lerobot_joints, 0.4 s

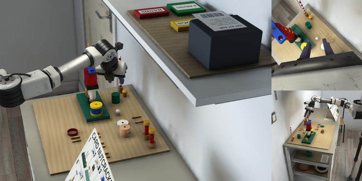R joints 73 86 -82 95 -72 70 -38, 794 -129 209, 31 48 -82, 84 -55 0, 40. Torso joints 678. Base. Camera 351 -1685 1044, 28 83 -48, 95 -32 -1
{"j1.pos": 72.9, "j2.pos": 86.4, "j3.pos": -81.7, "j4.pos": 94.6, "j5.pos": -72.1, "j6.pos": 70.0, "j7.pos": -37.7, "grip.pos": 36, "t1.pos": 677.6, "forward.pos": 0.0, "left.pos": 0.0, "turn_left.pos": 0.0}

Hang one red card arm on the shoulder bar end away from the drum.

{"j1.pos": 73.3, "j2.pos": 86.9, "j3.pos": -86.1, "j4.pos": 89.8, "j5.pos": -79.0, "j6.pos": 63.9, "j7.pos": -26.1, "grip.pos": 36, "t1.pos": 677.7, "forward.pos": 0.1, "left.pos": -0.1, "turn_left.pos": 0.0}
